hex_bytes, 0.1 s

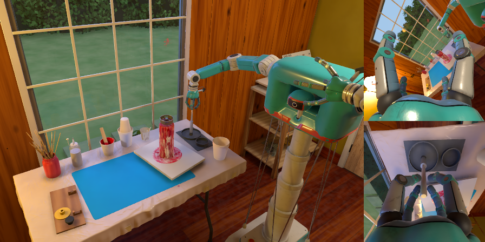R 96 874 1719, 2 100 0, -22 0 -98, 22, tips 0 -18 124, 18 0 123, 0 18 123, -17 0 123. L 437 345 880, -47 11 88, 88 14 45, 126, tips 0 73 123, 73 0 123, 0 -73 123, -73 0 123. Base. Camera 1101, 1 50 87, 100 -3 0

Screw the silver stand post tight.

8047FE80A8037F9566D32800800800800800800800800800800800800800800800800800800000800800800800800800800800800800800800800800800
